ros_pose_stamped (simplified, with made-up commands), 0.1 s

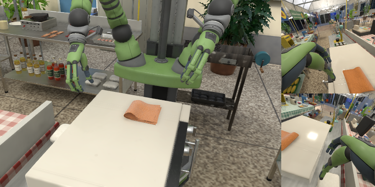R 680 -168 313, 4 26 -96, 100 -5 3, 73, tips 15 -5 144, 23 83 144, 6 83 144. L 722 193 423, 23 -34 -91, -97 -18 -18, 44, tips 15 -9 146, 23 -67 144, 6 -68 144. Camera 1397 217 722, -85 -20 -48, -26 97 5
right_pose: {position: {x: 0.6799, y: -0.1679, z: 0.3129}, orientation: {x: -0.716, y: -0.685, z: -0.104, w: 0.082}}
right_gripper: {position: 0.0730}
right_thumb: {thumb_x: 0.0151, thumb_y: -0.0051, thumb_z: 0.1443}
right_index: {index_x: 0.0229, index_y: 0.0831, index_z: 0.1435}
right_middle: {middle_x: 0.0056, middle_y: 0.0827, middle_z: 0.1438}
left_pose: {position: {x: 0.7221, y: 0.1933, z: 0.4228}, orientation: {x: 0.739, y: -0.640, z: 0.205, w: 0.053}}
left_gripper: {position: 0.0439}
left_thumb: {thumb_x: 0.0153, thumb_y: -0.0089, thumb_z: 0.1462}
left_index: {index_x: 0.0230, index_y: -0.0674, index_z: 0.1438}
left_middle: {middle_x: 0.0059, middle_y: -0.0681, middle_z: 0.1437}

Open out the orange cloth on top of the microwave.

right_pose: {position: {x: 0.6958, y: -0.1109, z: 0.3456}, orientation: {x: -0.715, y: -0.693, z: -0.072, w: 0.063}}
right_gripper: {position: 0.0737}
right_thumb: {thumb_x: 0.0150, thumb_y: -0.0051, thumb_z: 0.1443}
right_index: {index_x: 0.0229, index_y: 0.0797, index_z: 0.1435}
right_middle: {middle_x: 0.0057, middle_y: 0.0821, middle_z: 0.1437}
left_pose: {position: {x: 0.7355, y: 0.1821, z: 0.3960}, orientation: {x: 0.739, y: -0.622, z: 0.251, w: 0.063}}
left_gripper: {position: 0.0393}
left_thumb: {thumb_x: 0.0153, thumb_y: -0.0144, thumb_z: 0.1467}
left_index: {index_x: 0.0229, index_y: -0.0666, index_z: 0.1437}
left_middle: {middle_x: 0.0064, middle_y: -0.0675, middle_z: 0.1436}
